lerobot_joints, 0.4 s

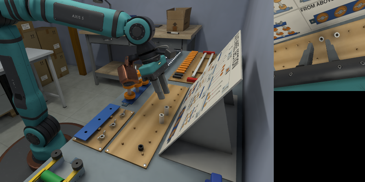R joints -11 -2 105 -7 56 -161, 706 101 85, 36 -3 -93, -9 -100 0, 32. Camera 869 -404 397, -41 77 -49, 90 43 -6
{"j1.pos": -10.9, "j2.pos": -1.6, "j3.pos": 105.1, "j4.pos": -6.9, "j5.pos": 56.1, "j6.pos": -161.0, "grip.pos": 29}

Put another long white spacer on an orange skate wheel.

{"j1.pos": -9.6, "j2.pos": -1.0, "j3.pos": 106.4, "j4.pos": -5.5, "j5.pos": 52.8, "j6.pos": -166.0, "grip.pos": 29}
